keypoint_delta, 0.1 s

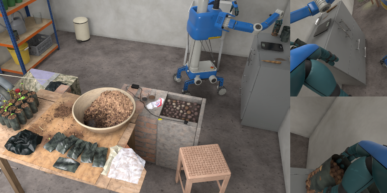R 1511 1236 2771, 0 100 0, 78 0 63, 61, tips 15 11 124, 21 87 125, 4 85 125. L 1093 1201 3099, 0 100 0, -36 0 93, 96, tips 15 12 123, 21 -106 124, 4 -106 125. Base. Camera 2137, 0 63 77, 100 0 0

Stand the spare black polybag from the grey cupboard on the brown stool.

R500485501512500508489500490t500509499i500494500m500496499 L500500500499500500499500500 B500500500
